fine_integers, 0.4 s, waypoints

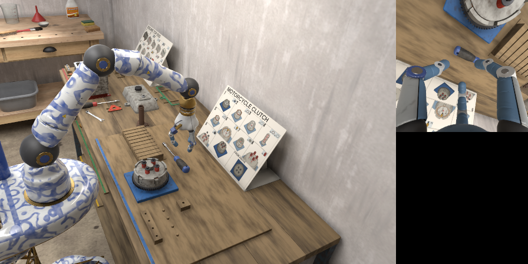R 573 -59 152, 1 2 -100, 9 100 2, 56, tips 0 -36 147, 31 18 147, -31 18 147. Base. Camera -36 -923 919, 51 66 -56, 82 -57 7
57330,-5888,15171,1383,31308,243,5562,0,-3570,14688,3108,1810,14692,-3086,1809,14658,0,0,0

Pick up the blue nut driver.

57556,-5926,3485,1007,31342,-150,5549,0,-3579,14685,3141,1817,14691,-3039,1780,14653,-16,0,0
